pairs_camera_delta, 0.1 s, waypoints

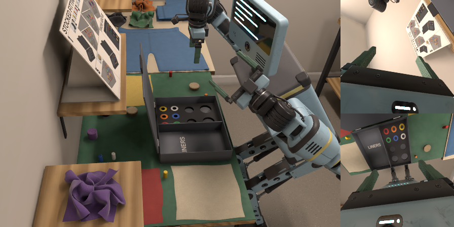R 97 -248 1408, -3 74 67, -10 -67 73, 110. L 171 -135 1059, -67 -68 28, -71 71 2, 110. Base. Camera 1126, 3 -74 -67

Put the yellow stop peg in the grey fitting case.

R: position x=+0 y=+0 z=+0 | L: position x=-30 y=+47 z=-38 rotation rx=+37.3 ry=+11.7 rz=-11.4 | base forward=+0 left=+0 turn_left=+0.0
